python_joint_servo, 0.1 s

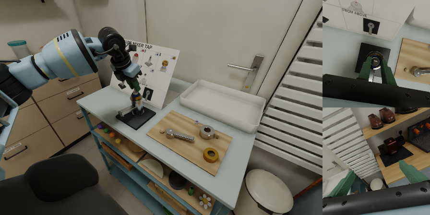R joints 62 88 36 127 82 -94 -134, 380 -453 470, 93 -11 -35, -17 -98 -14, 110. L joints 119 73 -76 97 -97 85 24, 554 467 157, 34 1 -94, 1 -100 0, 24. Torso joints 368. Base. Head 37 38. Camera 197 53 463, 63 48 -61, 61 -80 0
right.servo_j([1.078, 1.527, 0.624, 2.220, 1.439, -1.635, -2.333])
right.gripper.move(0.110)
left.servo_j([2.069, 1.270, -1.325, 1.694, -1.699, 1.477, 0.426])
left.gripper.move(0.024)
torso.move(0.368)
base.move(0.000, 0.000, 0.000)
head.move(0.650, 0.662)

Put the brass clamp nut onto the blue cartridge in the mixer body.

right.servo_j([1.077, 1.525, 0.624, 2.219, 1.437, -1.635, -2.335])
left.servo_j([2.101, 1.212, -1.307, 1.714, -1.698, 1.567, 0.544])
